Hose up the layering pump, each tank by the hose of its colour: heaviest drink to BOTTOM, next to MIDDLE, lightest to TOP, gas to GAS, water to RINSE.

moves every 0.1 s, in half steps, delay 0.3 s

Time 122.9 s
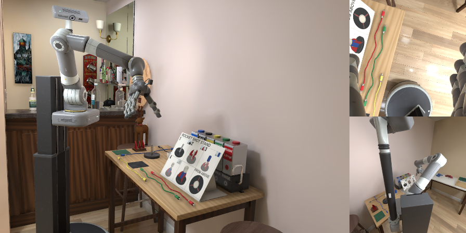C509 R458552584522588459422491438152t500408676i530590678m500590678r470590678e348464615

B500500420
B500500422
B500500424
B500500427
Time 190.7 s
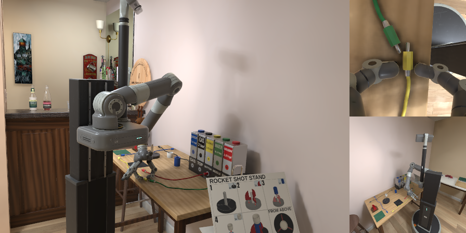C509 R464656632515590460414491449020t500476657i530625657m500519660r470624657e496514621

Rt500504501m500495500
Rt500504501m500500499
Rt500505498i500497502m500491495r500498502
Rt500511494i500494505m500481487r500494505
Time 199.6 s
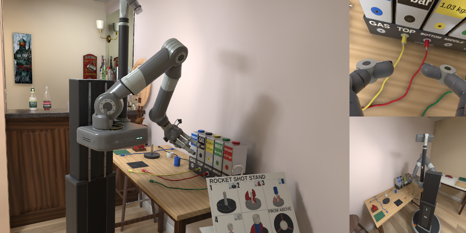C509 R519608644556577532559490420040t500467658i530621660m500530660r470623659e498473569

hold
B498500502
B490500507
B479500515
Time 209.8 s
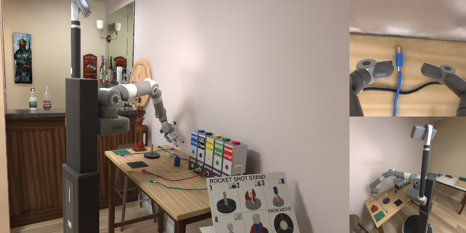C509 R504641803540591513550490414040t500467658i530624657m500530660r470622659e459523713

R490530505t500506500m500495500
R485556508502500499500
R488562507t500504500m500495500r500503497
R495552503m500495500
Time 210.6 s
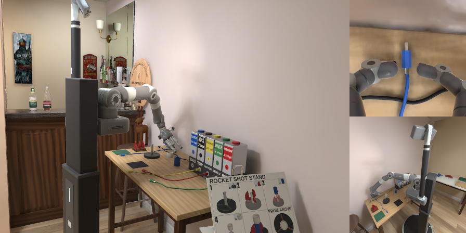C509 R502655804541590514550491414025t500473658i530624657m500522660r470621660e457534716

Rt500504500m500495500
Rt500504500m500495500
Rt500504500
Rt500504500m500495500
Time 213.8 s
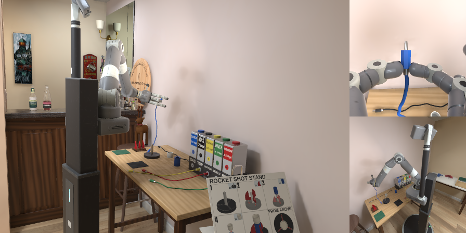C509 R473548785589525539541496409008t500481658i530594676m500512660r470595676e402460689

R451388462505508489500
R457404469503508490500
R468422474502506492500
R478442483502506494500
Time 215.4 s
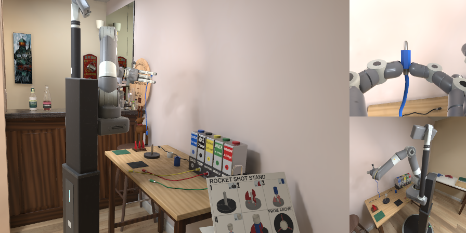C509 R456508771593512533534497406008t500481659i530593677m500512660r470592677e400448664

hold
hold
hold
hold
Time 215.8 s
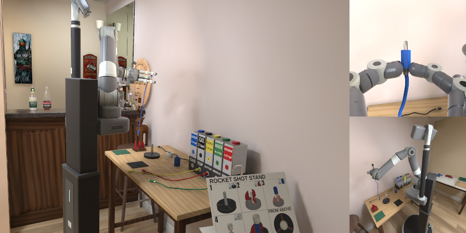C509 R456508771593512533534497406008t500481659i530593677m500512660r470594677e400448664

hold
hold
hold
hold
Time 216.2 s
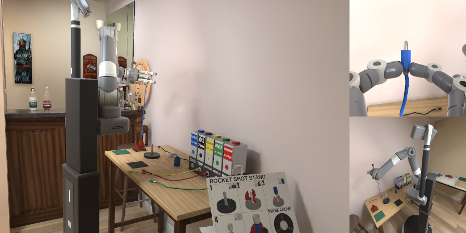C509 R456508771593512533534497406008t500481659i530593677m500512660r470594677e400448664

hold
hold
hold
hold
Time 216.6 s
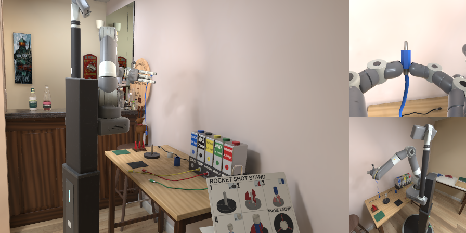C509 R456508771593512533534497406008t500481659i530593677m500512660r470594677e400448664

hold
hold
hold
hold
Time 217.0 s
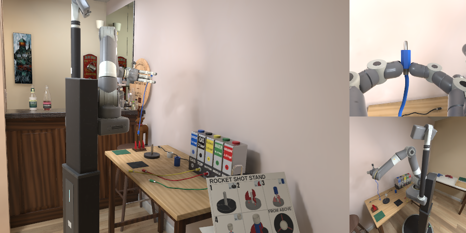C509 R456508771593512533534497406008t500481659i530593677m500512660r470594677e400448664

hold
hold
hold
hold
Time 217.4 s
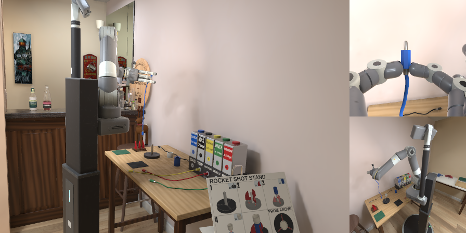C509 R456508771593512533534497406008t500481659i530593677m500512660r470594677e400448664

hold
hold
hold
hold
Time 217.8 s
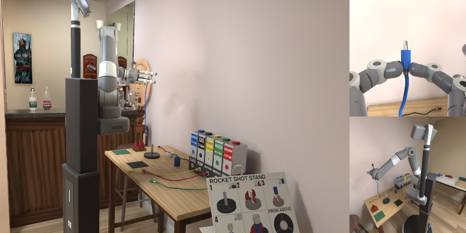C509 R456508771593512533534497406008t500481659i530593677m500512660r470594677e400448664

hold
hold
B498500497
B492500488
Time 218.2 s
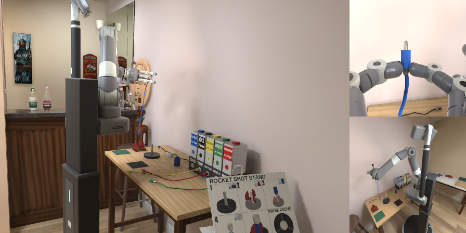C509 R456508771593512533534497406008t500481659i530593677m500512660r470594677e400448664

B484500473
R499498496 B475501459
R501498496 B468502447
B462502438
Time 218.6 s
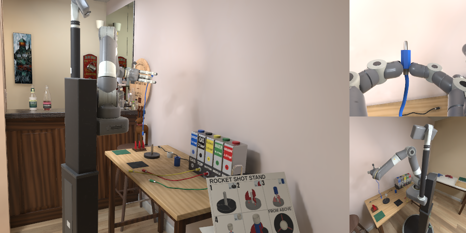C509 R459509767595512529530497405008t500481659i530593677m500512660r470594677e399448662

R500498498 B459502433
B457503430
R500500498 B457503430
R502500500500502500500 B459503435
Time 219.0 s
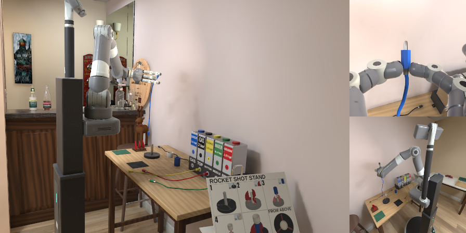C509 R472508743599512512512497401008t500481659i530593677m500512660r470594677e393448651

B464502442
B470502452
R500502502 B477501463
B486501478
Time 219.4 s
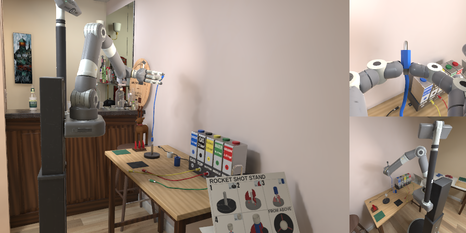C509 R480508714599512491491497400008t500481659i530593677m500512660r470594677e384448641

R498500502
R501500504
hold
R500500500
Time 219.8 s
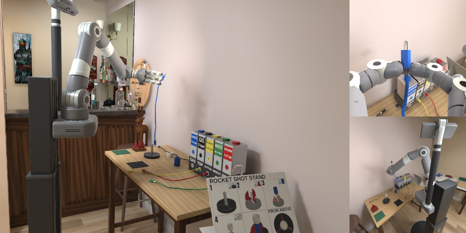C509 R481508703598512483484497401008t500481659i530593677m500512660r470594677e381448638

hold
hold
hold
hold
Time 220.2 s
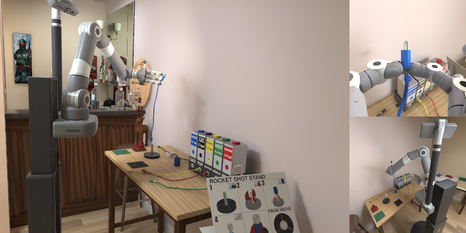C509 R481508704598512483484497401008t500481659i530593677m500512660r470594677e381448639

hold
hold
hold
hold
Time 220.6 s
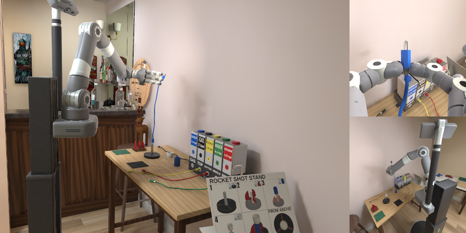C509 R481508704598512483484497401008t500481659i530593677m500512660r470594677e381448639

hold
hold
hold
hold
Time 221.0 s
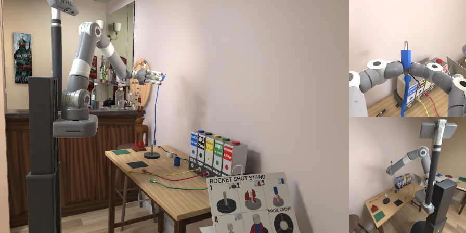C509 R481508704598512483484497401008t500481659i530593677m500512660r470594677e381448639

hold
hold
hold
hold
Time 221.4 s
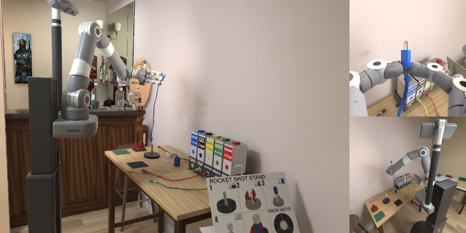C509 R481508704598512483484497401008t500481659i530593677m500512660r470594677e381448639

hold
hold
hold
hold
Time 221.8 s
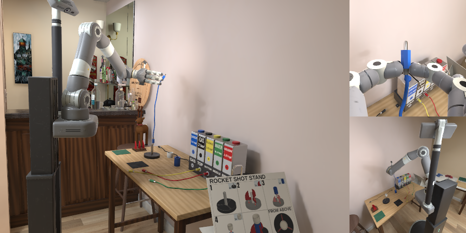C509 R481508704598512483484497401008t500481659i530593677m500512660r470594677e381448639

hold
hold
hold
hold
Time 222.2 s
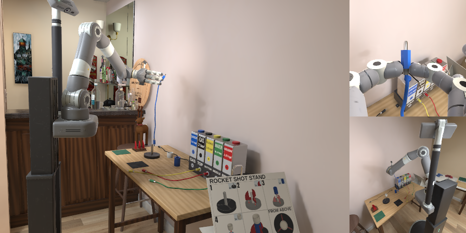C509 R481508704598512483484497401008t500481659i530593677m500512660r470594677e381448639

hold
hold
hold
hold
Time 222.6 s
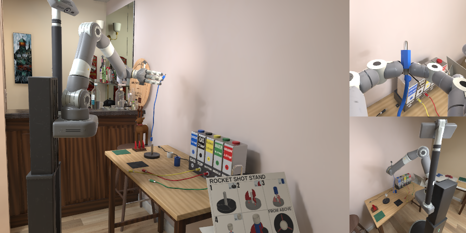C509 R481508704598512483484497401008t500481659i530593677m500512660r470594677e381448639

hold
hold
hold
hold
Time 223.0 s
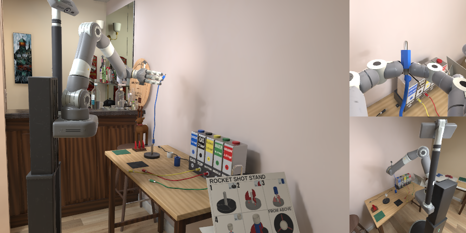C509 R481508704598512483484497401008t500481659i530593677m500512660r470594677e381448639

hold
hold
hold
hold
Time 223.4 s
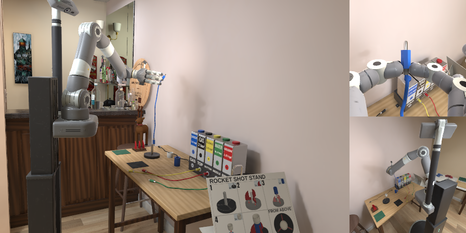C509 R481508704598512483484497401008t500481659i530593677m500512660r470594677e381448639

hold
hold
hold
hold
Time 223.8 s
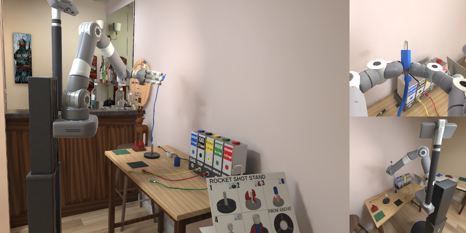C509 R481508704598512483484497401008t500481659i530593677m500512660r470594677e381448639

hold
hold
hold
hold
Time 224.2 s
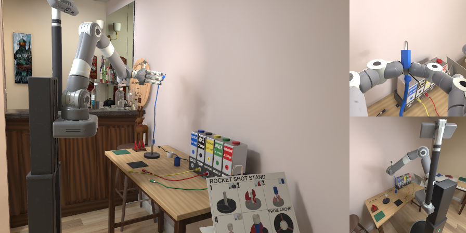C509 R481508704598512483484497401008t500481659i530593677m500512660r470594677e381448639

hold
hold
hold
hold
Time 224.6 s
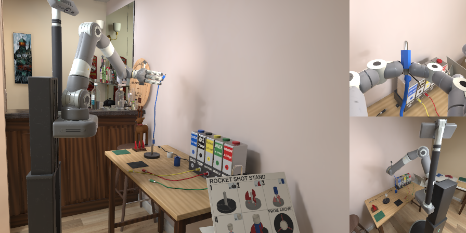C509 R481508704598512483484497401008t500481659i530593677m500512660r470594677e381448639

hold
hold
hold
hold
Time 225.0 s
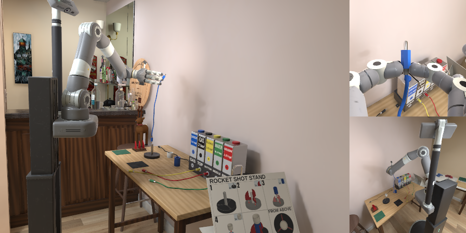C509 R481508704598512483484497401008t500481659i530593677m500512660r470594677e381448639

hold
hold
hold
hold
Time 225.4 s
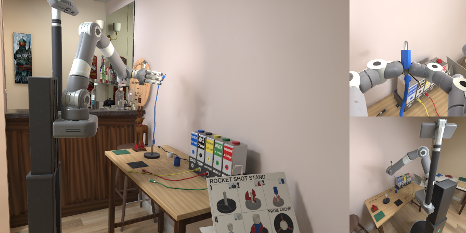C509 R481508704598512483484497401008t500481659i530593677m500512660r470594677e381448639

hold
hold
hold
hold
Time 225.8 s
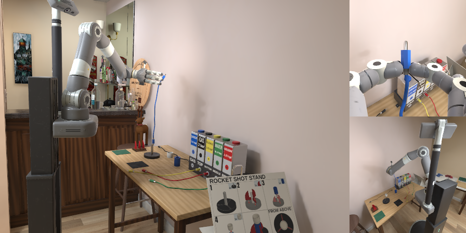C509 R481508704598512483484497401008t500481659i530593677m500512660r470594677e381448639

hold
hold
hold
hold
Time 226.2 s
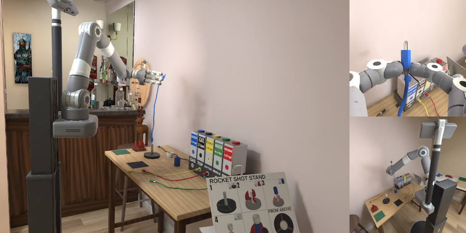C509 R481508704598512483484497401008t500481659i530593677m500512660r470594677e381448639

hold
hold
hold
hold
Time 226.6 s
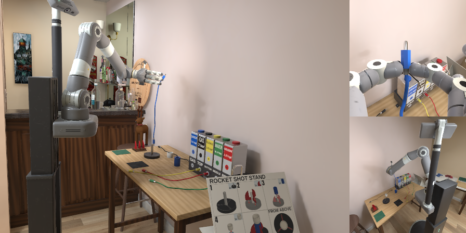C509 R481508704598512483484497401008t500481659i530593677m500512660r470594677e381448639

hold
hold
hold
hold
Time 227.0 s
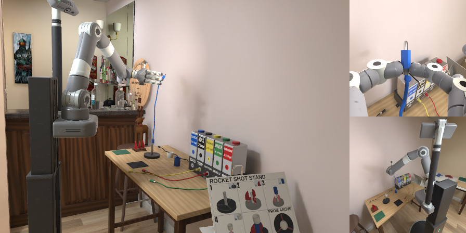C509 R481508704598512483484497401008t500481659i530593677m500512660r470594677e381448639

hold
hold
hold
hold
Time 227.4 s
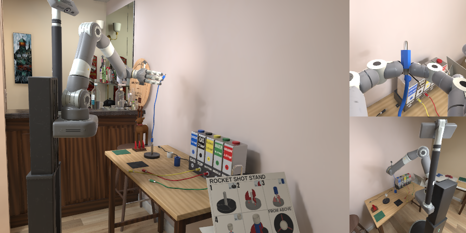C509 R481508704598512483484497401008t500481659i530593677m500512660r470594677e381448639

hold
hold
hold
hold
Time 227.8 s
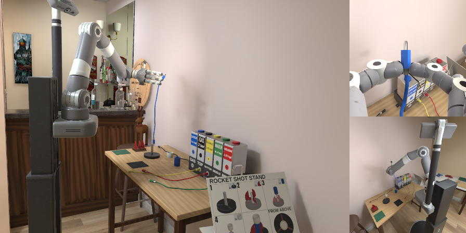C509 R481508704598512483484497401008t500481659i530593677m500512660r470594677e381448639

hold
hold
hold
hold
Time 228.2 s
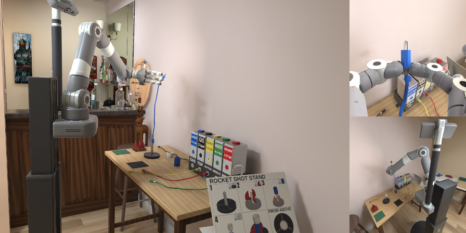C509 R481508704598512483484497401008t500481659i530593677m500512660r470594677e381448639

hold
hold
hold
hold
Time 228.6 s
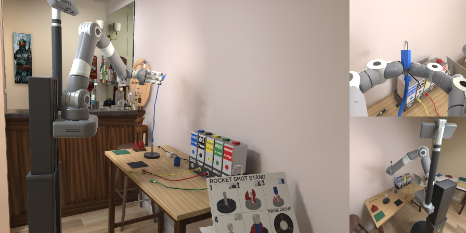C509 R481508704598512483484497401008t500481659i530593677m500512660r470594677e381448639

hold
hold
hold
hold
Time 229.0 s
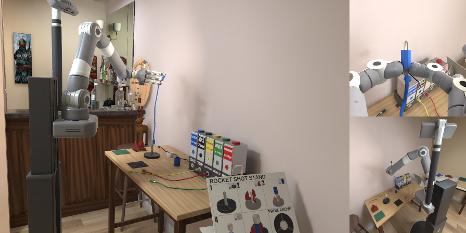C509 R481508704598512483484497401008t500481659i530593677m500512660r470594677e381448639

hold
hold
hold
hold
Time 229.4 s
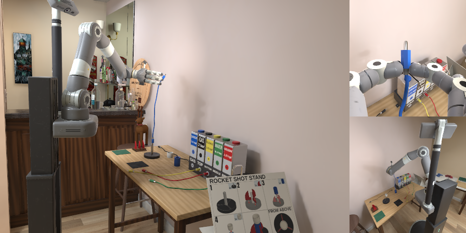C509 R481508704598512483484497401008t500481659i530593677m500512660r470594677e381448639

hold
hold
hold
hold
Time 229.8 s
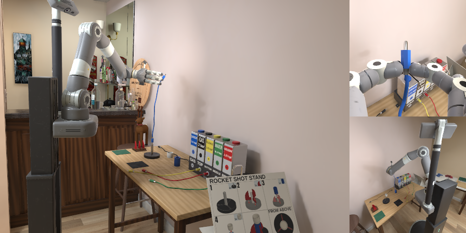C509 R481508704598512483484497401008t500481659i530593677m500512660r470594677e381448639

hold
hold
hold
hold
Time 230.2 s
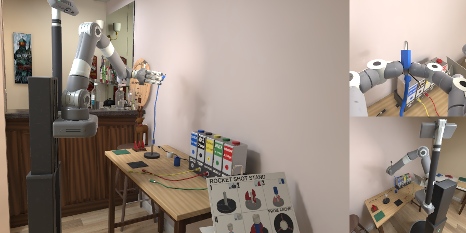C509 R481508704598512483484497401008t500481659i530593677m500512660r470594677e381448639

hold
hold
hold
hold
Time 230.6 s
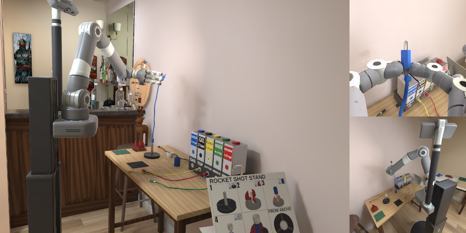C509 R481508704598512483484497401008t500481659i530593677m500512660r470594677e381448639

hold
hold
hold
hold
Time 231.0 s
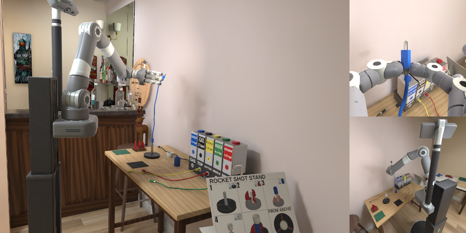C509 R481508704598512483484497401008t500481659i530593677m500512660r470594677e381448639

hold
hold
R489506480498504500500
R478514458498508502500
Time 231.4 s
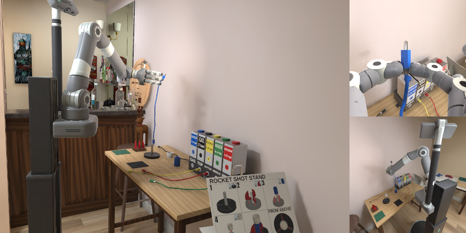C509 R481508704598512483484497401008t500481659i530593677m500512660r470594677e381448639

R467522433497512505500
R459530417495516505500t500511494i500501500m500482488r500501499
R460534410495520505500t500510495m500483490
R462536408495520507500t500512494m500481488
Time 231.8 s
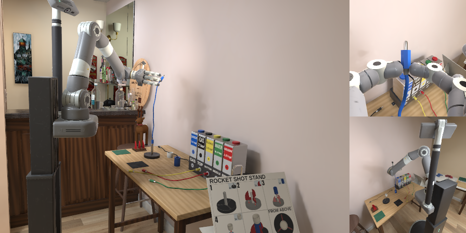C509 R477512696597514478479495402008t500481659i530593677m500512660r470594677e380447635

R463538408495520507500t500514492m500478485
R465540407495522507500t500516491m500476483
R470544408495522507500t500517490m500473481
R476548409495520507500t500519488m500471478
